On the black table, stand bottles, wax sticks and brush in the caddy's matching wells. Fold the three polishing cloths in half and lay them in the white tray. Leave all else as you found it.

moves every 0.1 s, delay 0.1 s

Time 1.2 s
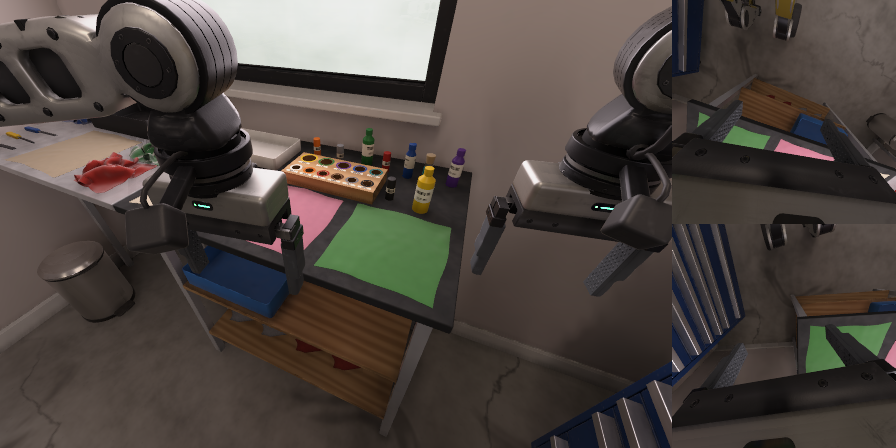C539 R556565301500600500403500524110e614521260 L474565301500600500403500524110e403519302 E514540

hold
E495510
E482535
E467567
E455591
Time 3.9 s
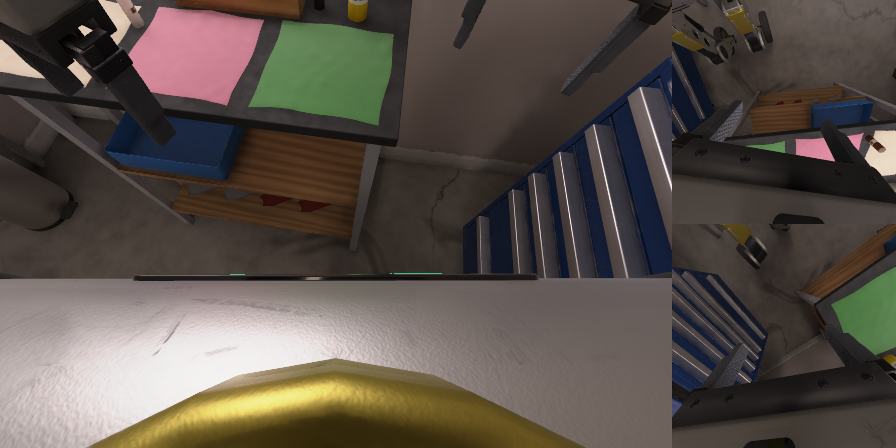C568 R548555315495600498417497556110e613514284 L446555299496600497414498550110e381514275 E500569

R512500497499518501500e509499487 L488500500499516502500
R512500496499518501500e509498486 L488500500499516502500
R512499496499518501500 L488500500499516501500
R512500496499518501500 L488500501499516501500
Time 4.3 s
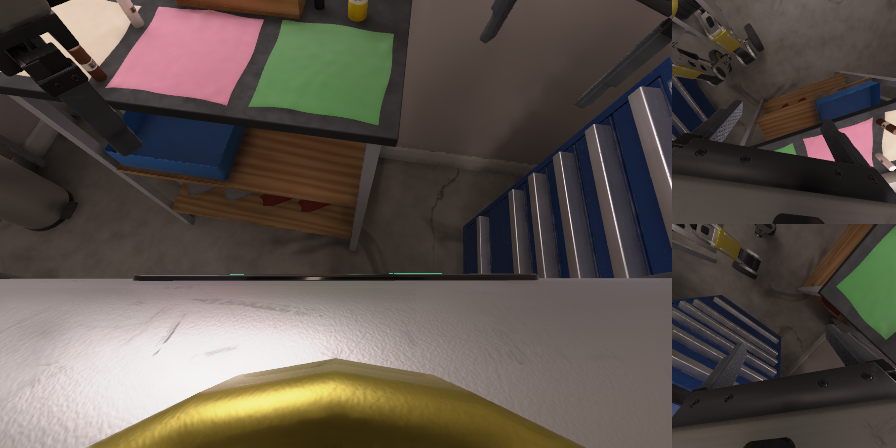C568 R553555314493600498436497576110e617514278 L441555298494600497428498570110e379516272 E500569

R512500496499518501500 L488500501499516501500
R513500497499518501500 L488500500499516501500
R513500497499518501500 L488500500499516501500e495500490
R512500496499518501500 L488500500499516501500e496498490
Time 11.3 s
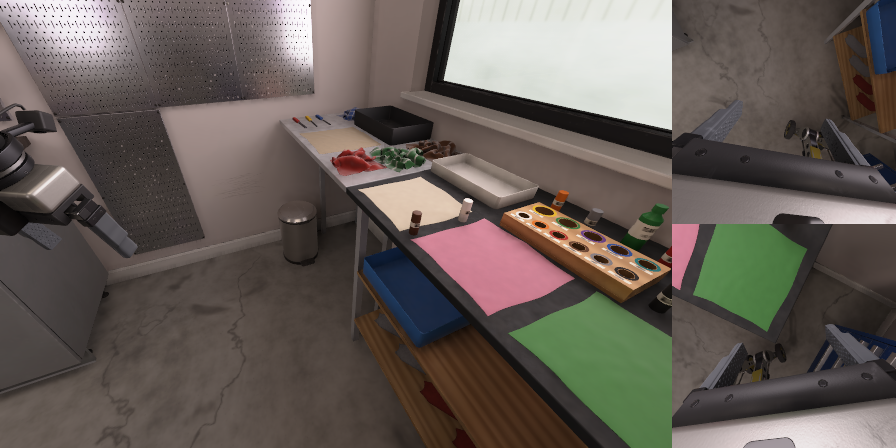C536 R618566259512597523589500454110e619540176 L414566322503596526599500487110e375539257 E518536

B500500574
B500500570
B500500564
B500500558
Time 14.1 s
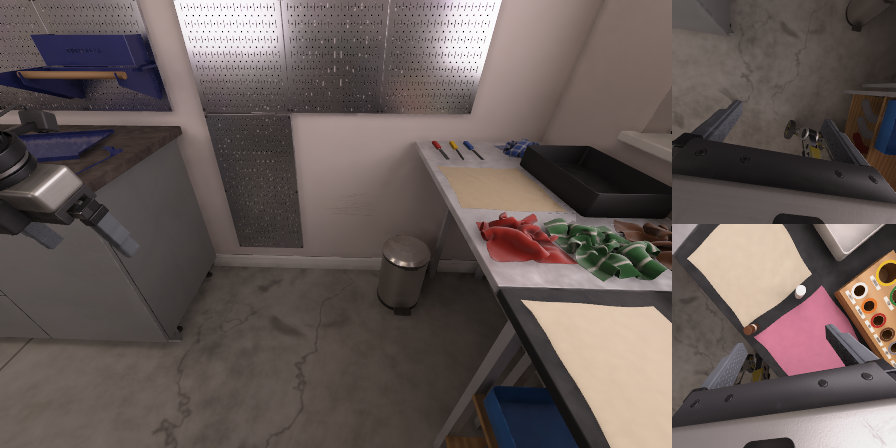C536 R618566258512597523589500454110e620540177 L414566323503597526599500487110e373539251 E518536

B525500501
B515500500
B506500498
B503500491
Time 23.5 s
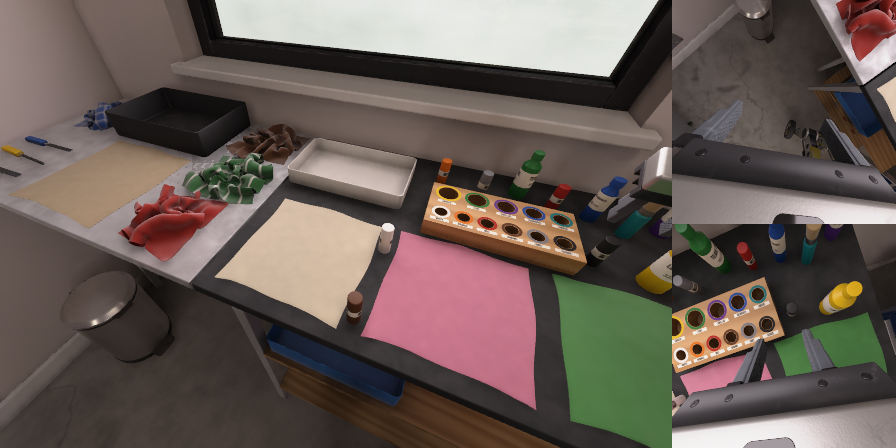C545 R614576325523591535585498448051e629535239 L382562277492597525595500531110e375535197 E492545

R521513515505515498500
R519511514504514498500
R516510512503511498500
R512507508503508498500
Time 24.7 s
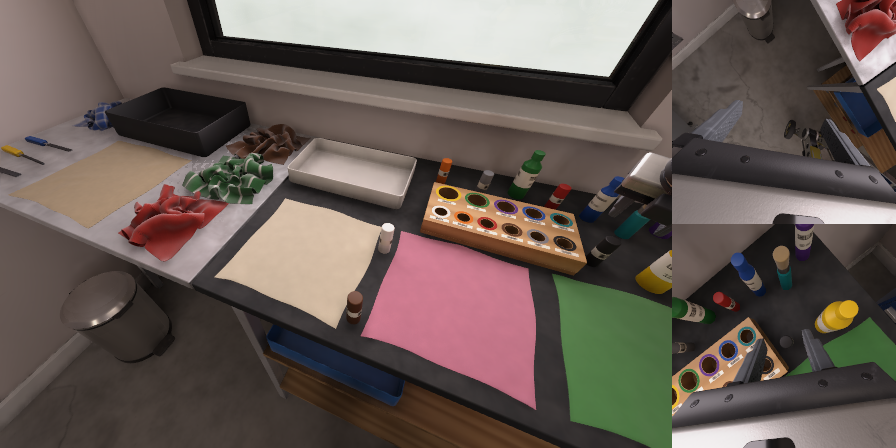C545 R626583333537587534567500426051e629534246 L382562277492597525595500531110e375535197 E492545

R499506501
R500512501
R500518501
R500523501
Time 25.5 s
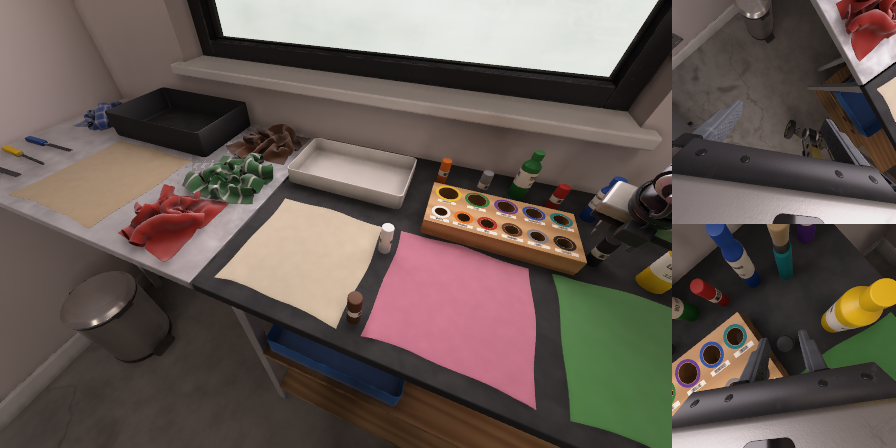C545 R626597334537586534567500426041e629534249 L382562277492597525595500531110e375535197 E492545

R501509500
hold
R500501500
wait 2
R500500500500500501497
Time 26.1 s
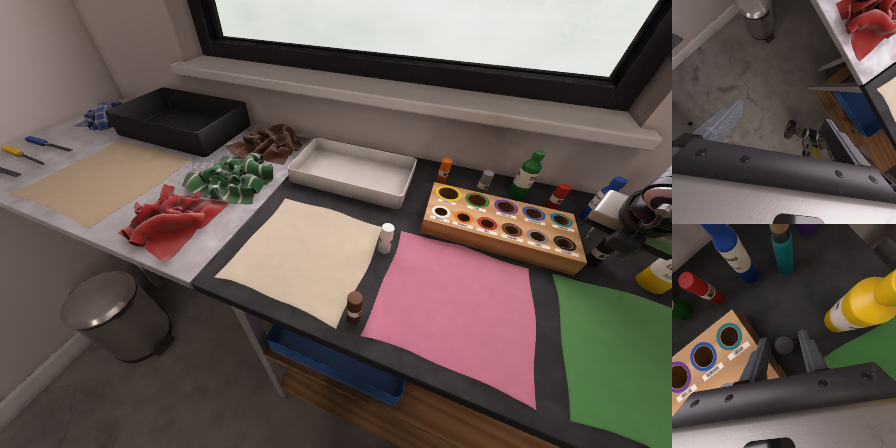C545 R626600334537586534567500426041e629534250 L382562277492597525595500531110e375535197 E492545

hold
R500500500500500500497
hold
R500500500500500500497
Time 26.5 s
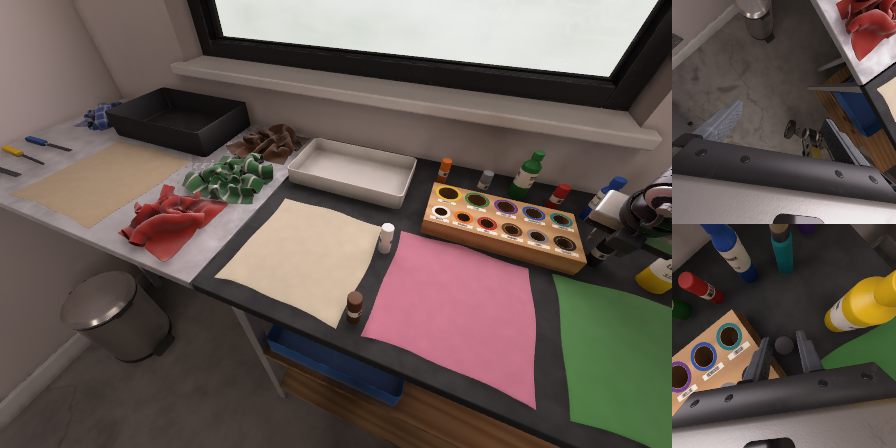C545 R626600334537587534567500426034e629534250 L382562277492597525595500531110e375535197 E492545

hold
R500500500500500500497
hold
R500500500500500500497
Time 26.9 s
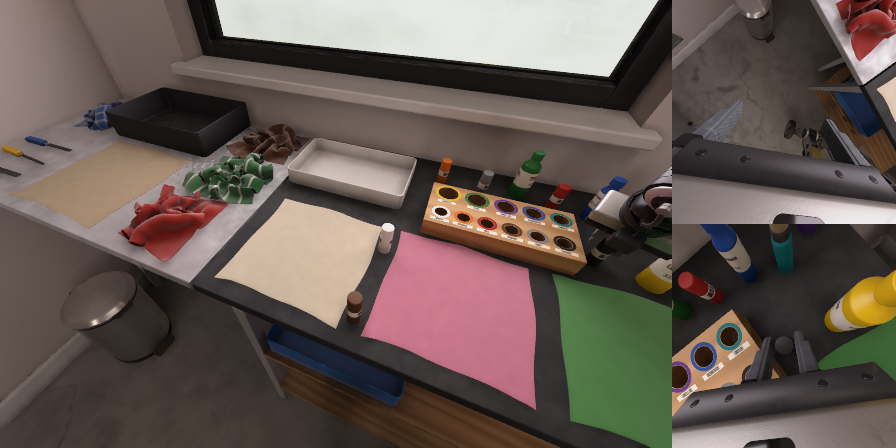C545 R626600334537587534567500426028e629534250 L382562277492597525595500531110e375535197 E492545

hold
R500500500500500500497
hold
R500500500500500500497
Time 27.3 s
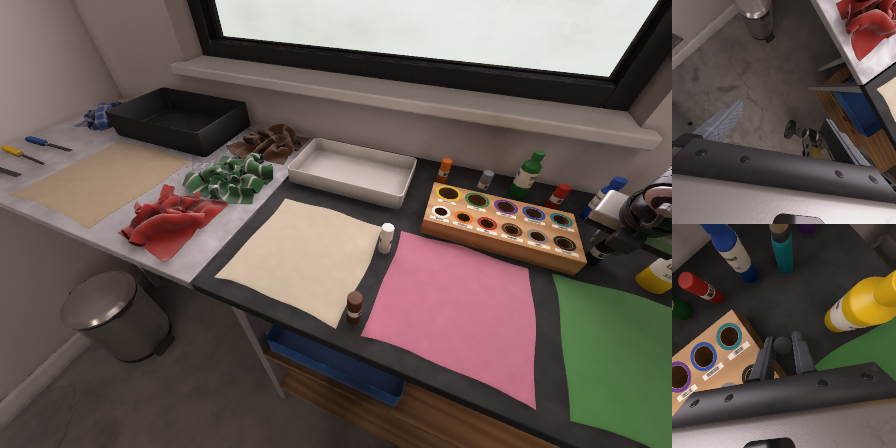C545 R626600334537587534567500426023e629534250 L382562277492597525595500531110e375535197 E492545

hold
hold
R500500500500500500497
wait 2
R500497500
R500493500
R500486500
R500480500
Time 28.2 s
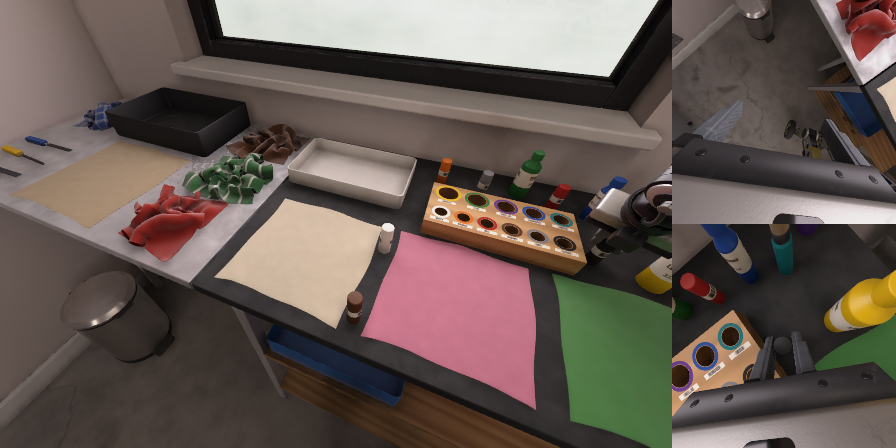C545 R626599334537587534567500426023e629534250 L382562277492597525595500531110e375535197 E492545

R500476499
R498475500
R490481503
R481488505
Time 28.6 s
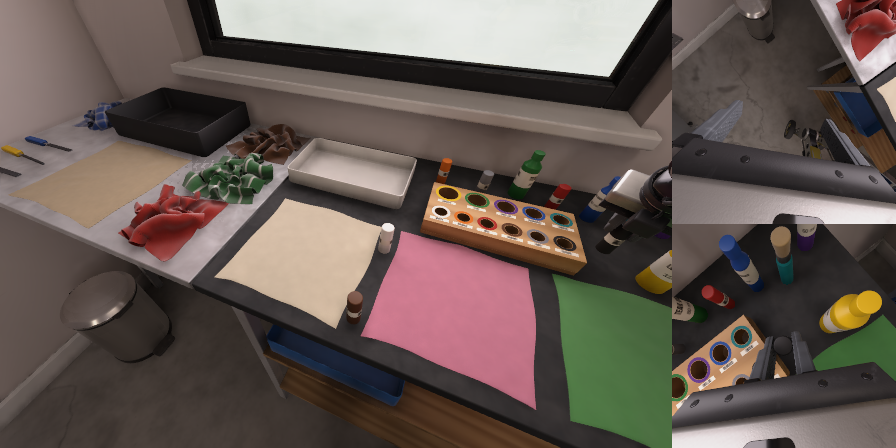C545 R625589334537587534567500426023e629533248 L382562277492597525595500531110e375535197 E492545

R475495506
R474499506
R476502506
R479502505
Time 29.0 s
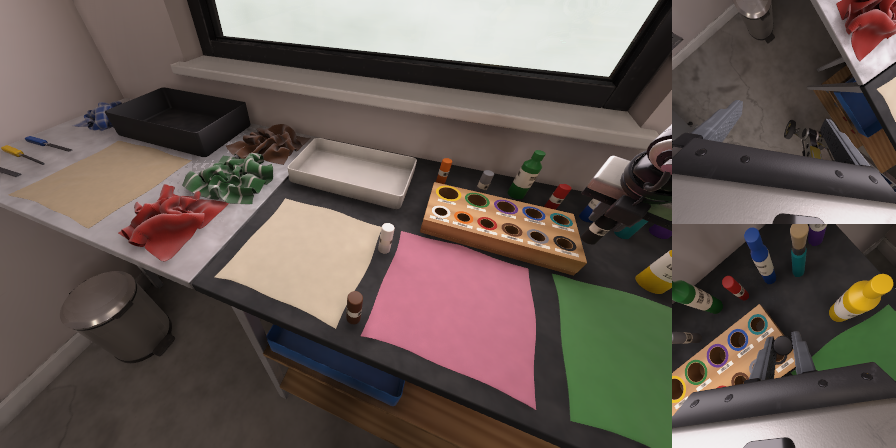C545 R616586336537587534567500426023e628533254 L382562277492597525595500531110e375535197 E492545

R487504503
R495505502
hold
R500501500
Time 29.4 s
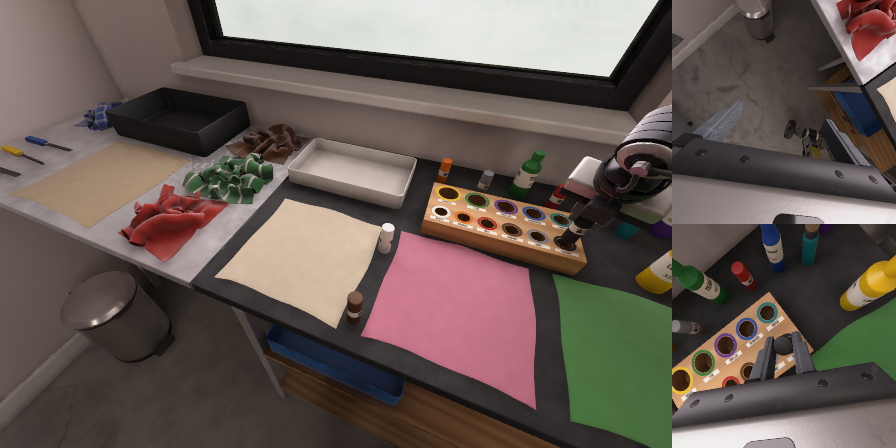C545 R610588338537587534567500426023e627533258 L382562277492597525595500531110e375535197 E492545

hold
hold
R500502500
R500504500
R500507500
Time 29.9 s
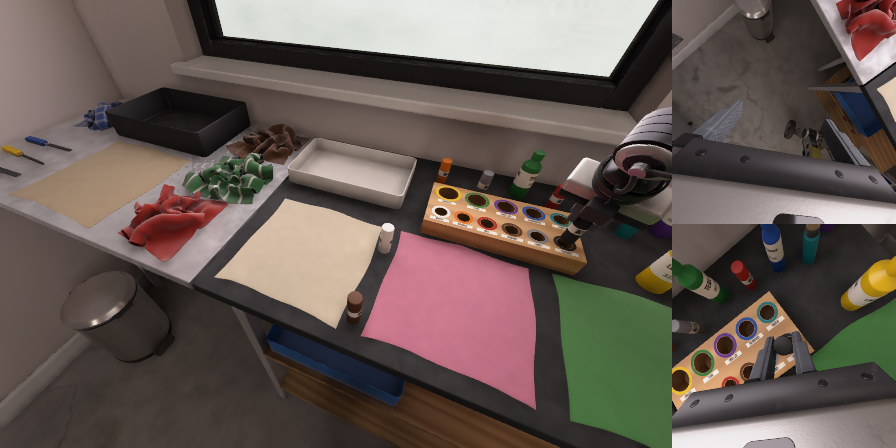C545 R610588338537587534567500426023e627533258 L382562277492597525595500531110e375535197 E492545

R500511500500500499500
R500514500
R500515500
R500514500
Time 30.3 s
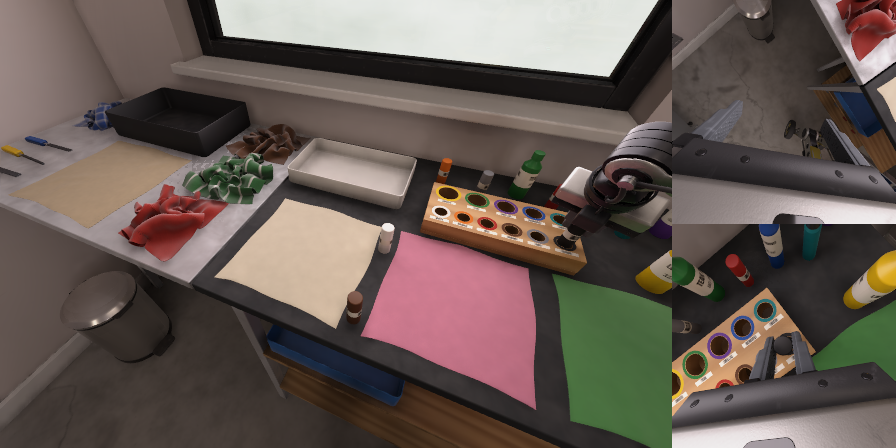C545 R610593338537586534567500426023e627534259 L382562277492597525595500531110e375535197 E492545

R500512500
R499509499
R500505499
R500503500
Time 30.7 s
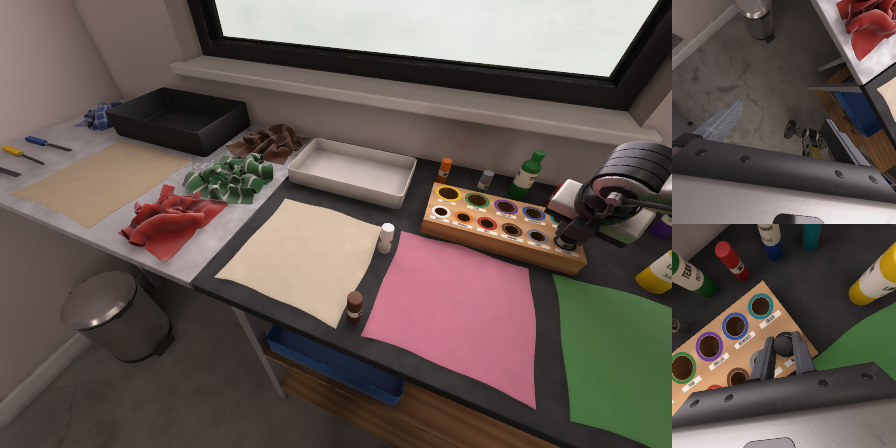C545 R610598338538586534567500426023e627534260 L382562277492597525595500531110e375535197 E492545

hold
hold
R500503500499500500513
hold
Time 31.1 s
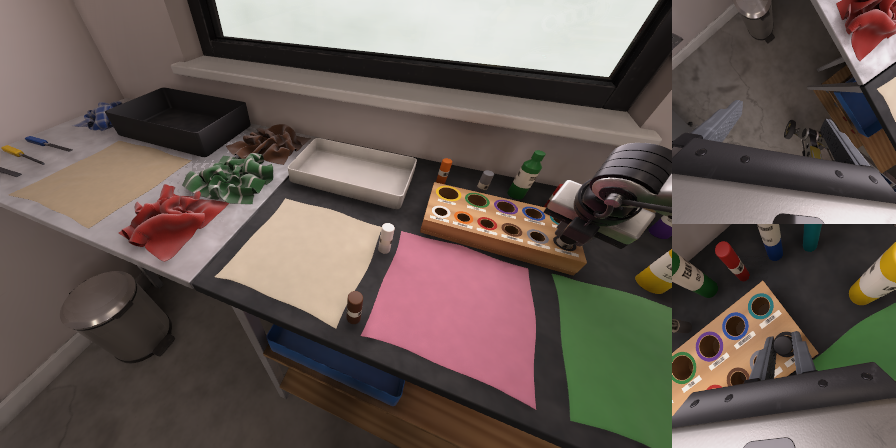C545 R610598338538586534567500426024e627534260 L382562277492597525595500531110e376535197 E492545

hold
hold
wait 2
R500495500500500501508
R500490500
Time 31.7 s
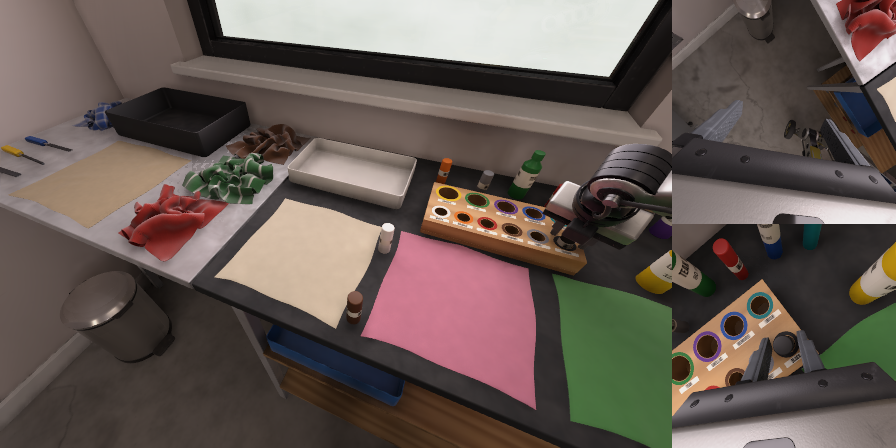C545 R610599338538586533567499426036e627534260 L382562277492597525595500531110e375535197 E492545

R500482501501500500500
R502476504
R507479513500496500500
R512488524500492500500
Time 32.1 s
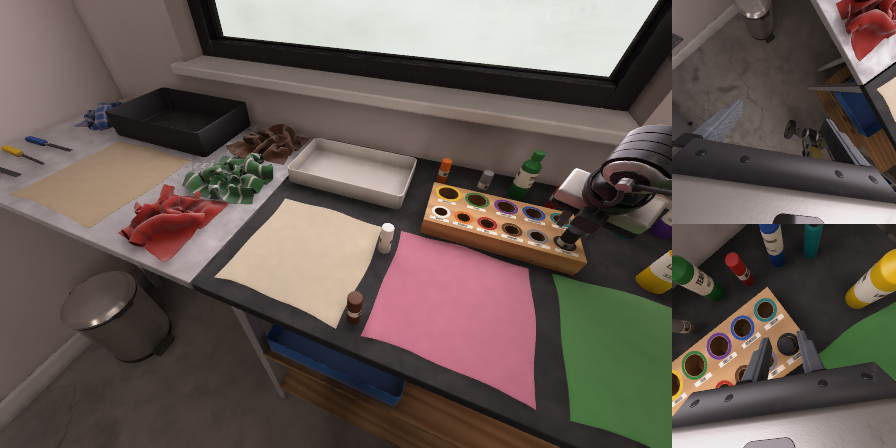C545 R610591338537586534567500426036e627534259 L382562277492597525595500531110e375535197 E492545

R515496531500490500500
R516499535500490500500
R517500536500489500500
R517501537501489500500
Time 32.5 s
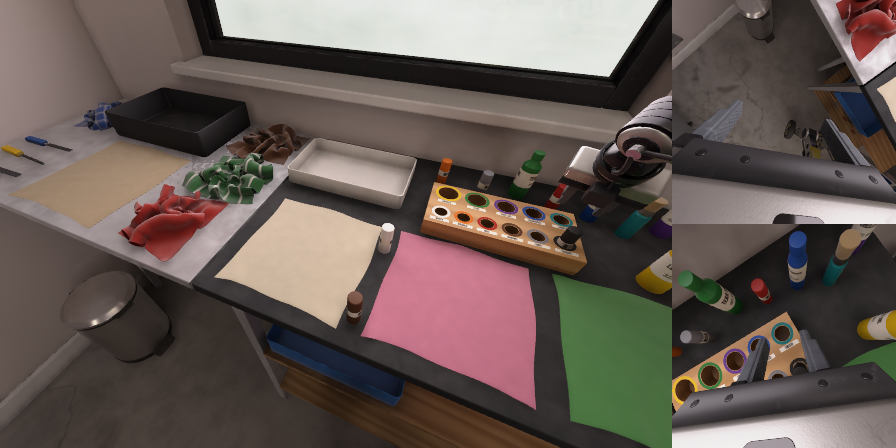C545 R616588351532587538577500436044e626534264 L382562277492597525595500531110e375535197 E492545

R517501536501489500500
R517501536501489500500
R515505532500490500500e490500522
R512512526500491500500e490500520
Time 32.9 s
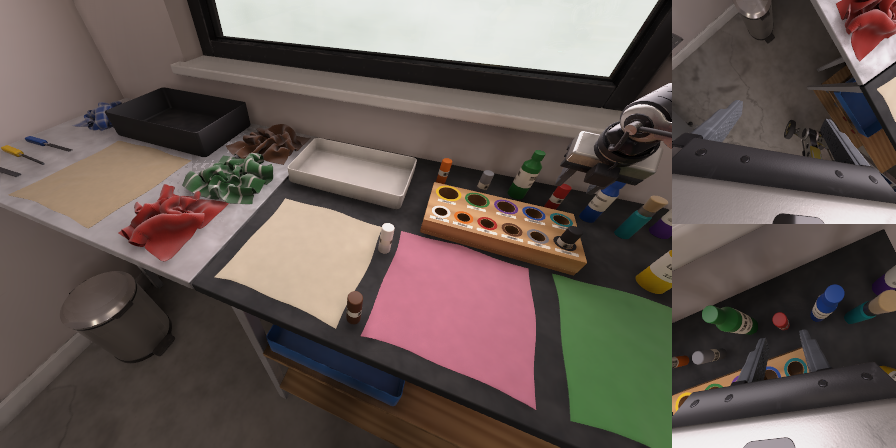C545 R623589367525587543586501449044e622535272 L382562277492597525595500531110e375535197 E492545

R507519516
R503525506
R501522501
R501514500
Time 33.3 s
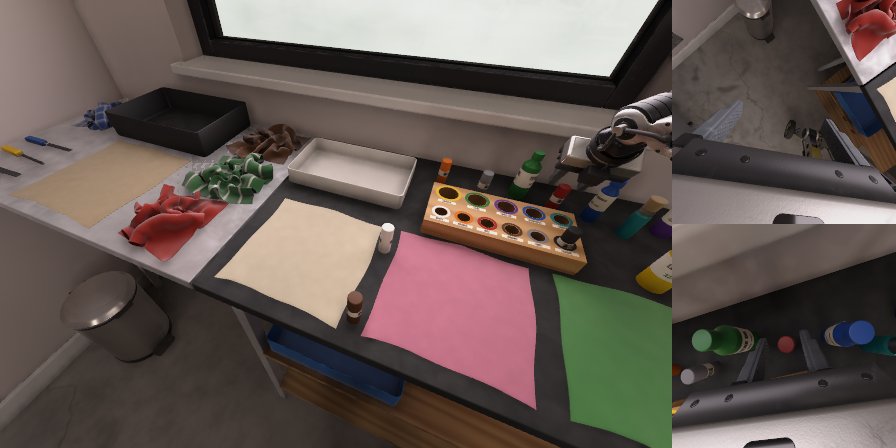C545 R627596374521587545590501456044e618536279 L382562277492597525595500531110e375535197 E492545

R499506500
hold
hold
hold
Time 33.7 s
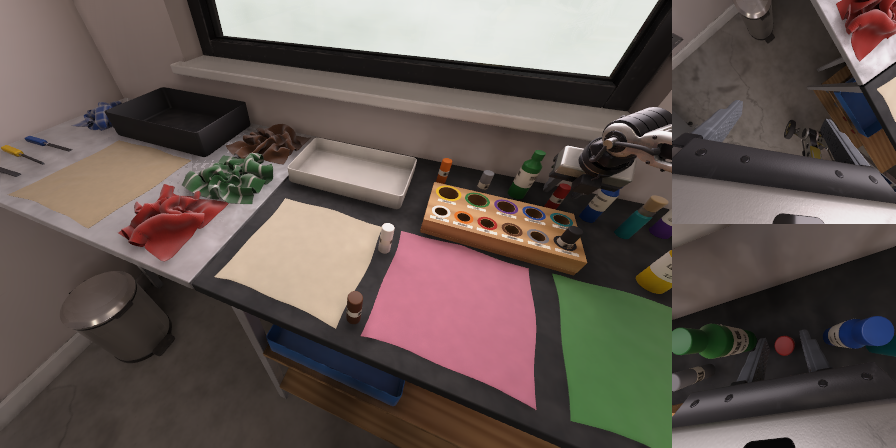C545 R627600374522587545590501456044e618537279 L382562277492597525595500531110e375535197 E492545

R500500500500500500497
hold
R500500500500500500497
hold
R500500500500500500497
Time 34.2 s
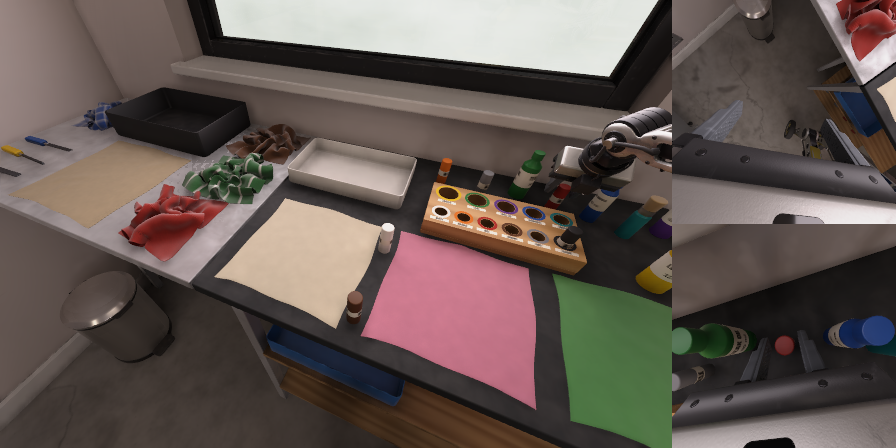C545 R627600374522587545590501456038e618537279 L382562277492597525595500531110e375535197 E492545

hold
R500500500500500500497
hold
R500500500500500500497
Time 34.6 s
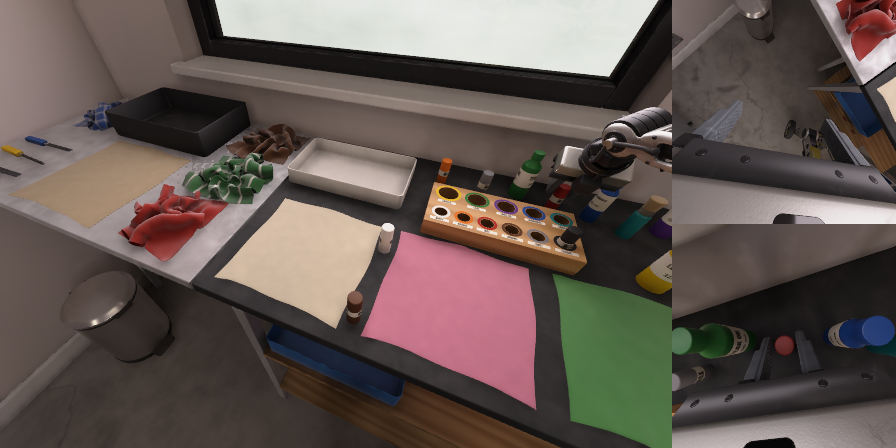C545 R627600374522587545590501456032e618537279 L382562277492597525595500531110e375535197 E492545

hold
R500500500500500500497
hold
R500500500500500500497
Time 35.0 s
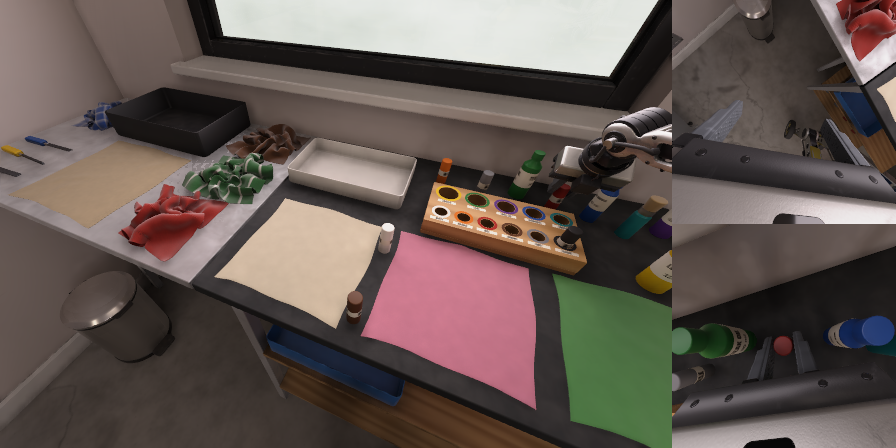C545 R627600374522587545590501456026e618537279 L382562277492597525595500531110e375535197 E492545

hold
R500500500500500500497
hold
R500500500500500500497
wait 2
R500496500
R500490500
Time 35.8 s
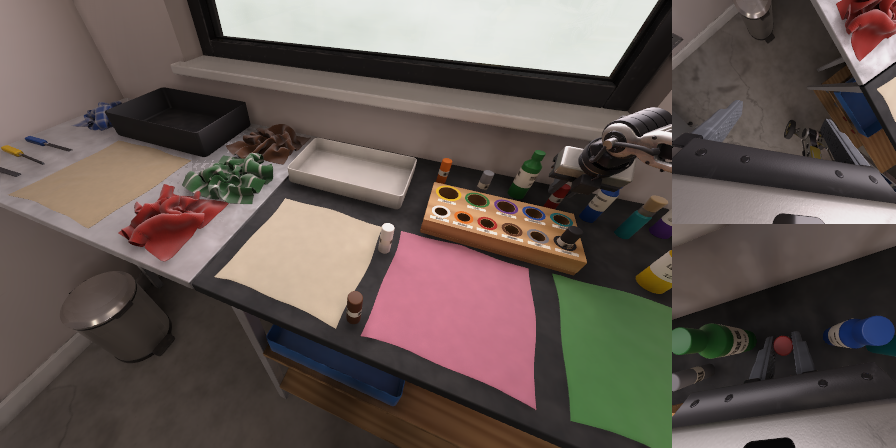C545 R627600374522587545590501456023e618537279 L382562277492597525595500531110e375535197 E492545

R500481500
R499473499
R494469497500500499500
R486472493500499499500
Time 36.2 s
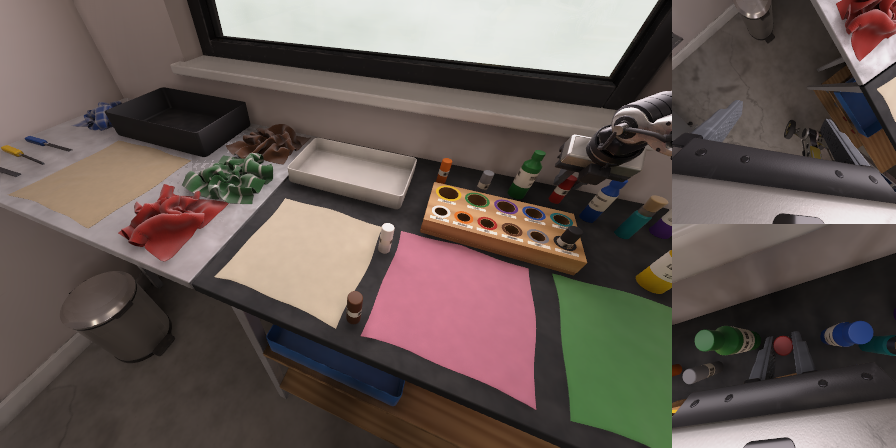C545 R626592374521587545590501456023e619535278 L382562277492597525595500531110e375535197 E492545

R475483488500498500500
R467494485500498500500
R464500484500498500500
R463501483499498500500
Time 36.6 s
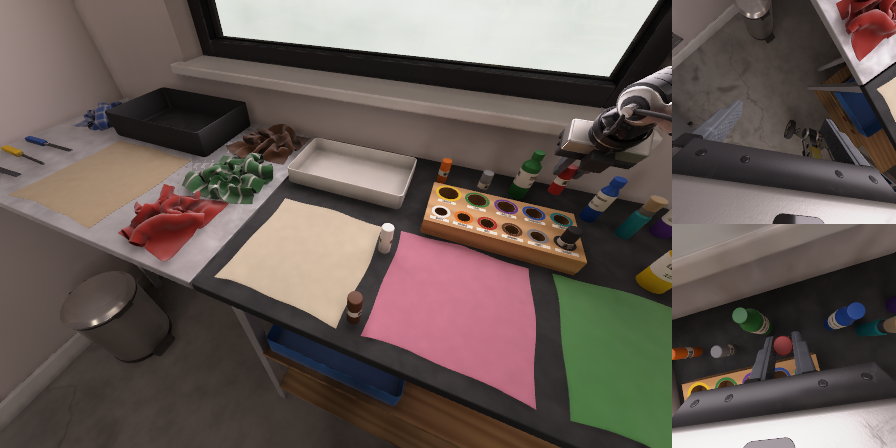C545 R617584369521586546591500458023e621533274 L382562277492597525595500531110e375535197 E492545

R463501483499497500500
R463501483500497500500
R463501483500498501500
R463500483500498501500
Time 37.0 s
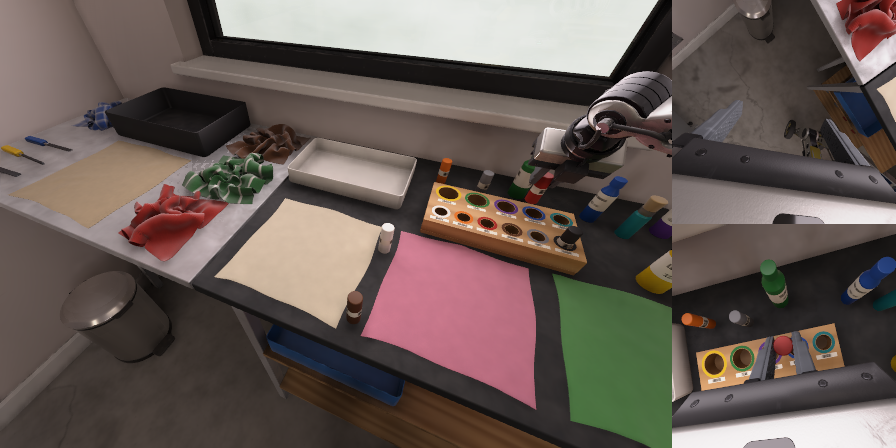C545 R601585362520586547592499462023e622533272 L382562277492597525595500531110e375535197 E492545

R463500483500497500500e499498504
R464501483499497500500e497497507
R467503485499498500500e496499509
R473505489500498500500e496501508
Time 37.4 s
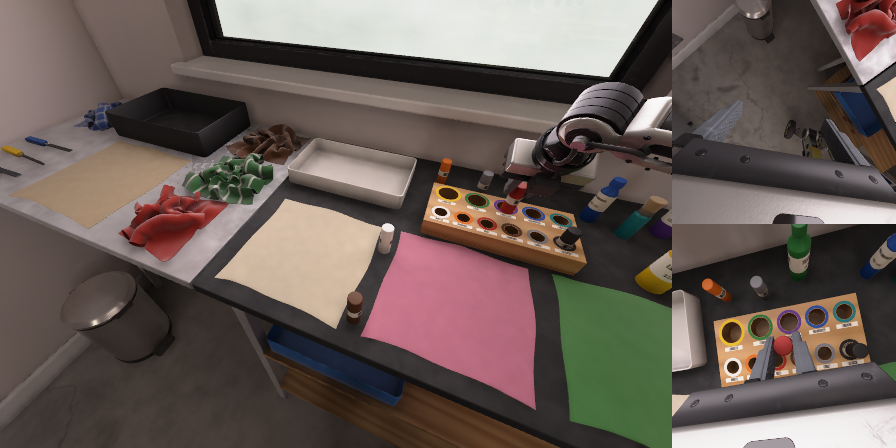C545 R585585354518586547594500465023e621533274 L382563277492597525595500531110e375535197 E492545

R485508493
R495509497
R499506500
hold
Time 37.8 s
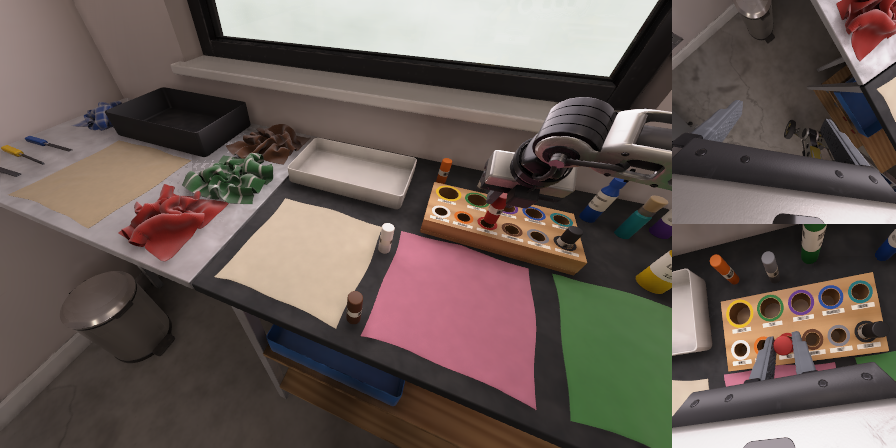C545 R577588351517586548594499467023e620534276 L382562277492597525595500531110e375535197 E492545

hold
hold
R501501500
R501503501
R500507501499500501500
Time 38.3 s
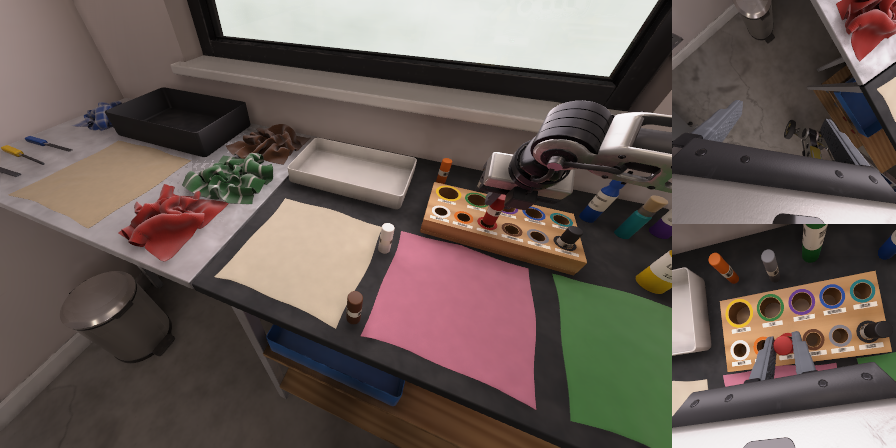C545 R577589351517586547594500467023e620534276 L382562277492597525595500531110e375535197 E492545

R500510501
R500512500
R500512500
R500512500
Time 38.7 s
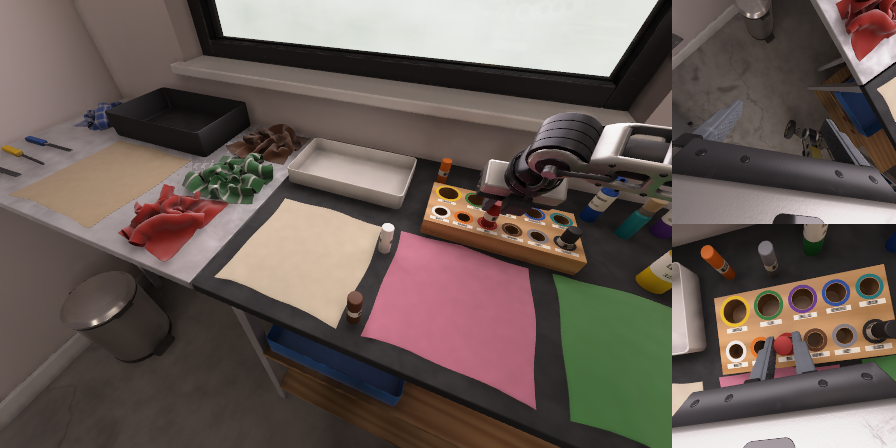C545 R577593351516587547594500467023e620535276 L382562277492597525595500531110e375535197 E492545

R500511500
R500507500
R500504500
hold
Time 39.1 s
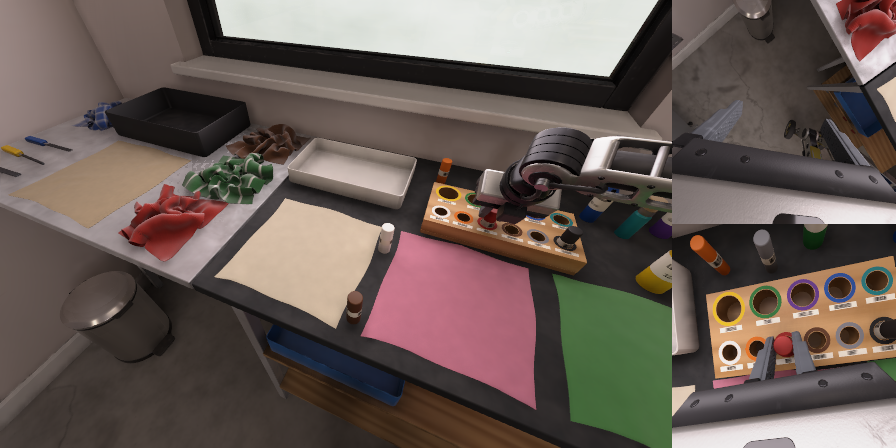C545 R577597351516587547594500467023e620536277 L382562277492597525595500531110e375535197 E492545

hold
R500500500
hold
R500500500500500500512
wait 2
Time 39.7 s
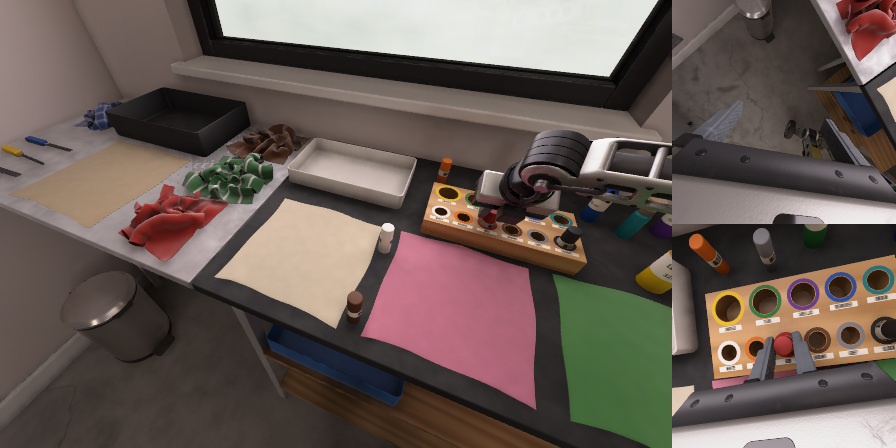C545 R577597351516587547594500467035e620536277 L382562277492597525595500531110e375535197 E492545

hold
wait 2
R500495500500500500509
R500490500
R501481502501501500500
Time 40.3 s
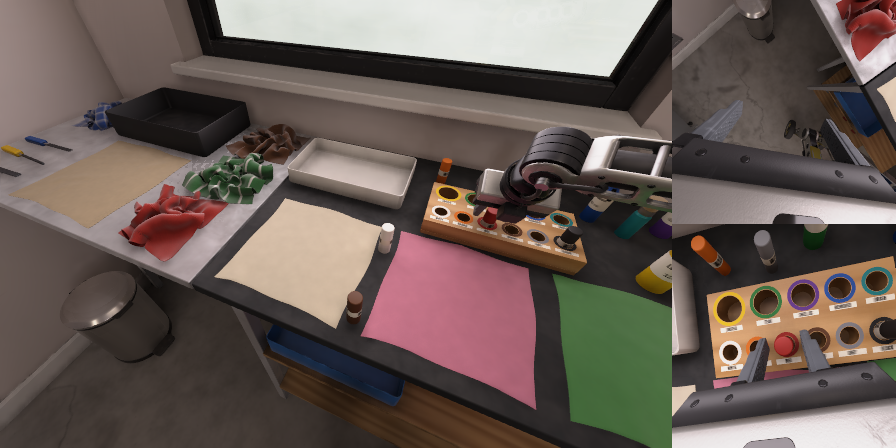C545 R577596351516587547594500467044e620536277 L382562277492597525595500531110e375535197 E492545

R503475506
R507480519500501499500
R511491532500501499500
R513499540500502500500e488497520
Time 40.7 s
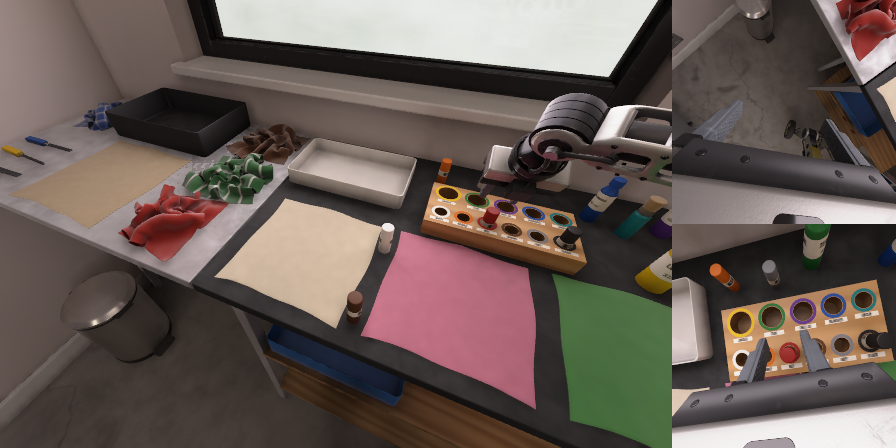C545 R579588357518586547594500465044e619534278 L382562277492597525595500531110e375535197 E492545

R514501541
R514501540500502500500
R514503540
R513507539501502500500
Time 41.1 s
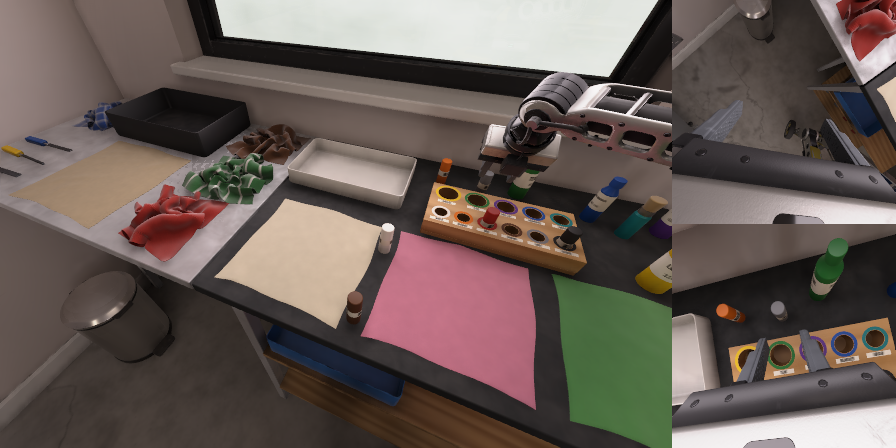C545 R585588375518587546593500463044e613534287 L382562277492597525595500531110e375535197 E492545

R512512535
R508520522
R503526509
R501523502
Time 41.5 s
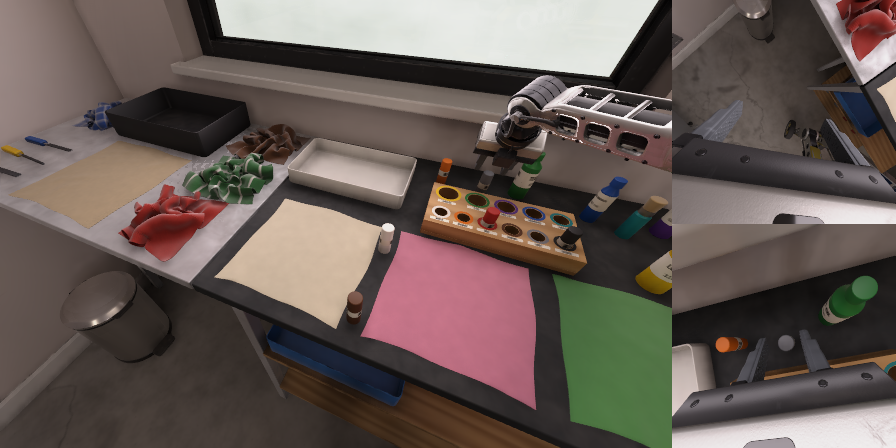C545 R589595387519587546592500461044e605537295 L382562277492597525595500531110e375535197 E492545

R500515500
R500507500
hold
hold
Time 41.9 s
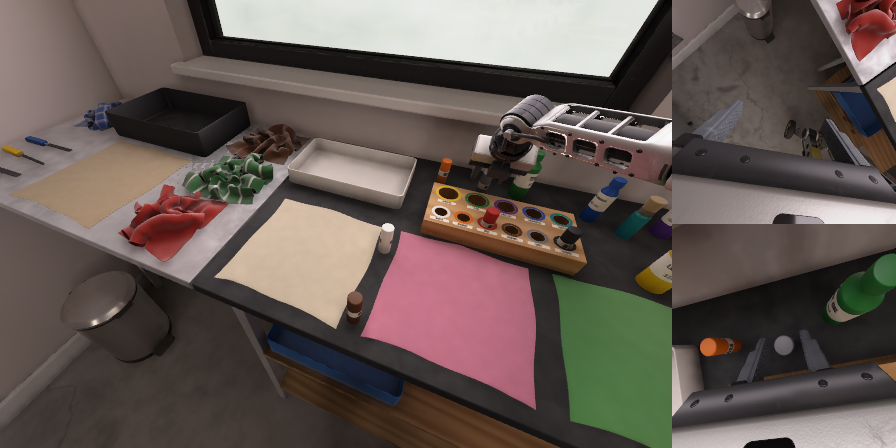C545 R589600387519586547592500461044e604539295 L382562277492597525595500531110e375535197 E492545

R500500500500500500497
hold
R500500500500500500497
hold
R500500500500500500497
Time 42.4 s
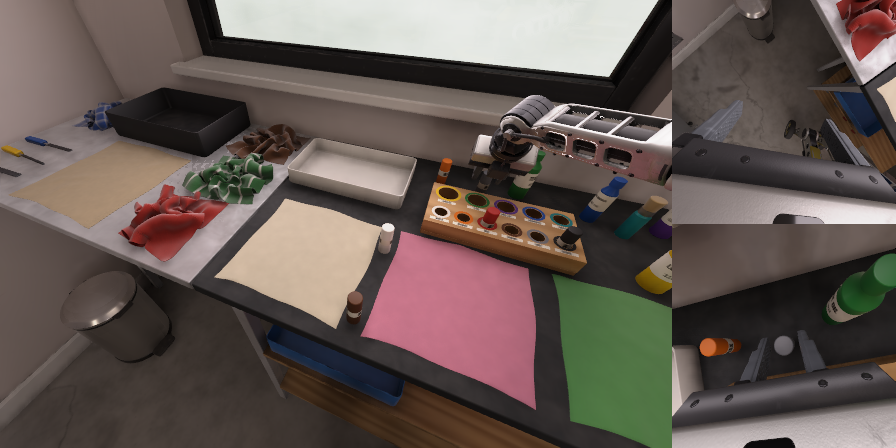C545 R589600387519586547592500461039e604539295 L382562277492597525595500531110e375535197 E492545

hold
R500500500500500500497
hold
R500500500500500500497
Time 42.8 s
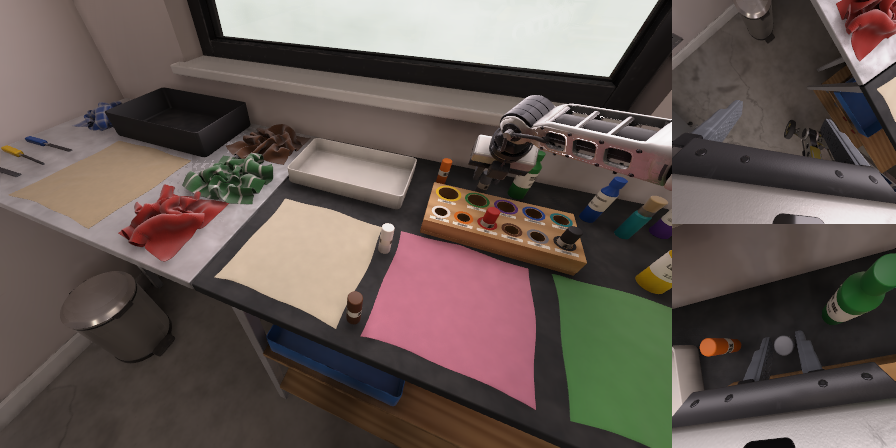C545 R589600387519586547592500461033e604539295 L382562277492597525595500531110e375535197 E492545

hold
R500500500500500500497
hold
R500500500500500500497
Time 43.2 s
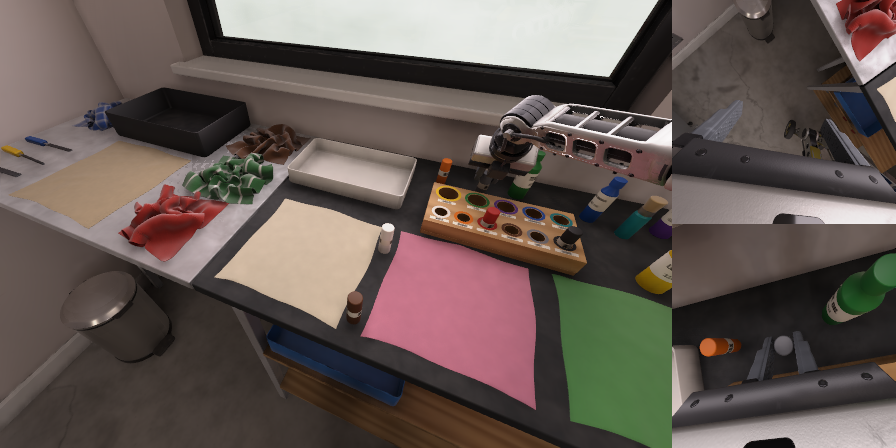C545 R589600387519586547592500461027e604539295 L382562277492597525595500531110e375535197 E492545

hold
R500500500500500500497
hold
R500500500500500500497
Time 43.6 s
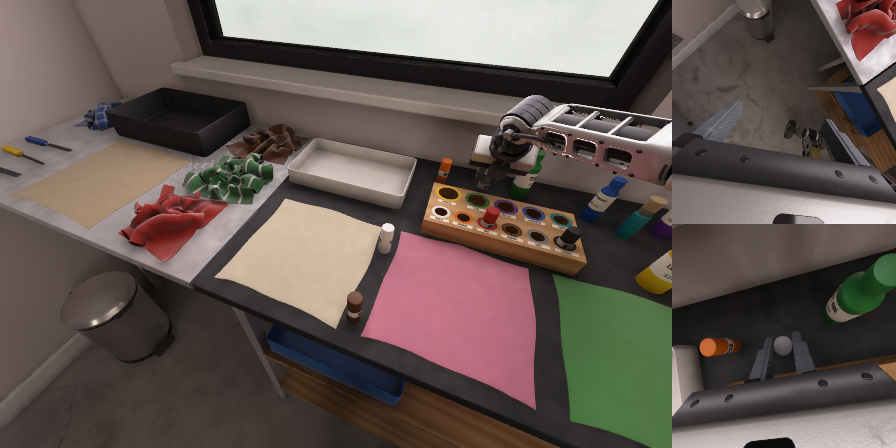C545 R590600387519586546592500461023e604539295 L382562277492597525595500531110e375535197 E492545

hold
R500500500500500500497
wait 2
R500495500
R500489500
R500480500
R500474499
R501470493
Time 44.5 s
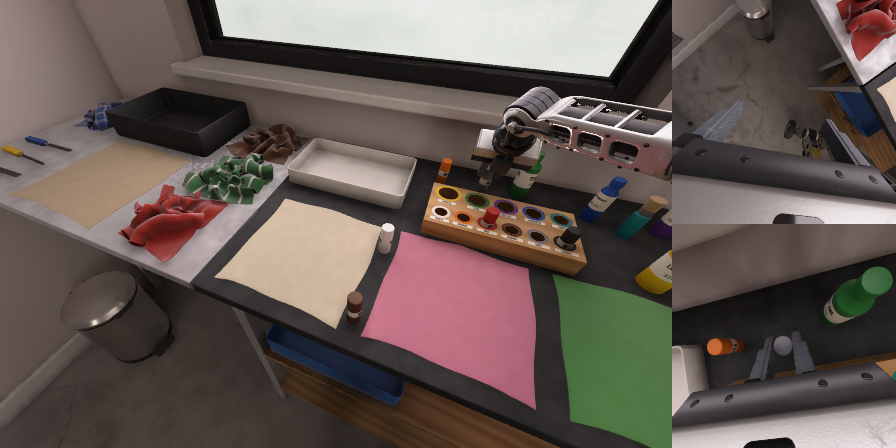C545 R590596387519586547592500461023e605538295 L382562277492597525595500531110e375535197 E492545

R503472485e513486489
R505482474
R507494464
R508500460
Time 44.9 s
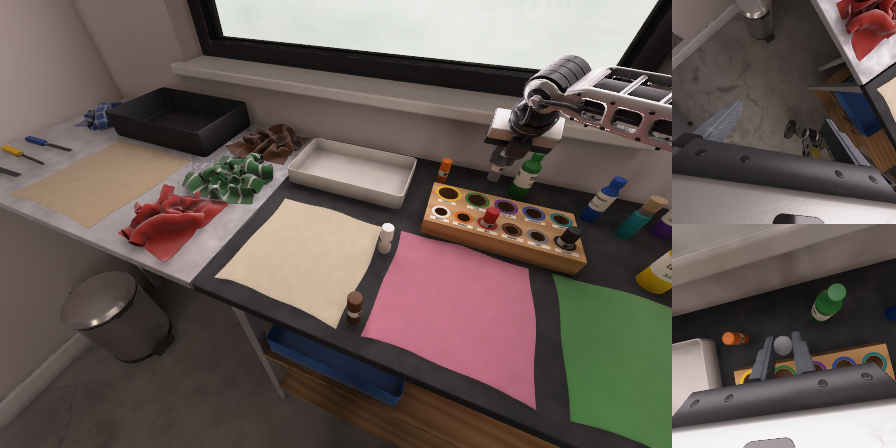C545 R591584381519586547592500462023e610533290 L382562277492597525595500531110e376535197 E492545

R508500460
R508501460499500500500
R508501460
R508501459
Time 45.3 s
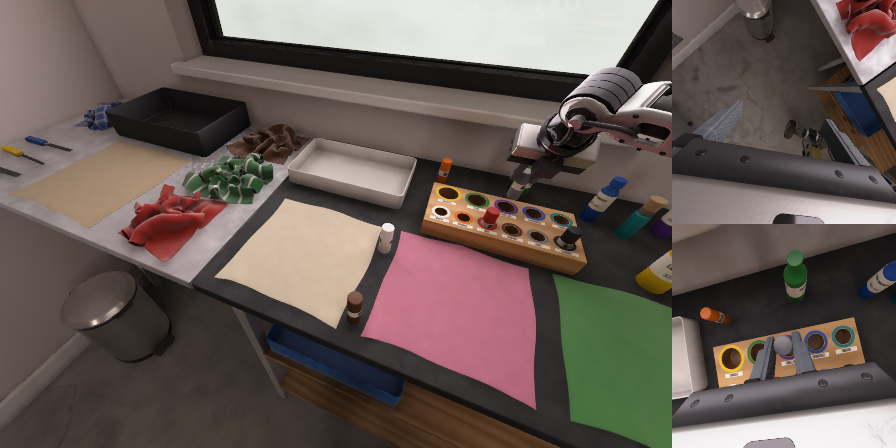C545 R594584363519586547592500462023e620533276 L382562277492597525595500531110e375535197 E492545

R508501460
R507503465
R506506472
R503508484
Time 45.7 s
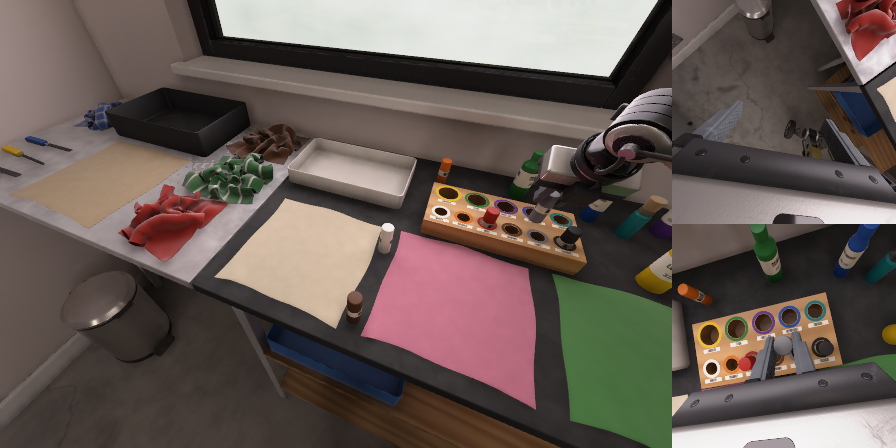C545 R598585347519586547592500461023e626533261 L382562277492597525595500531110e375535197 E492545

R501509494
R500506500
hold
R500500500
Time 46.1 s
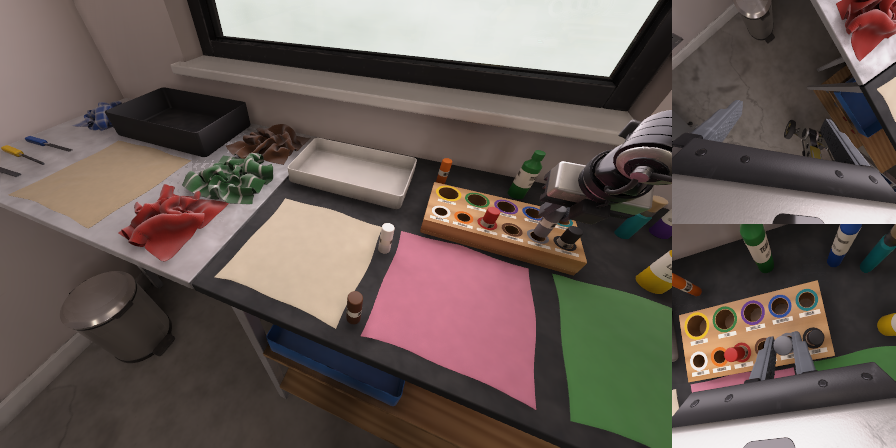C545 R598588342519587546592500462023e627533257 L382562277492597525595500531110e375535197 E492545

hold
hold
R500502500
R501504500
R501507500
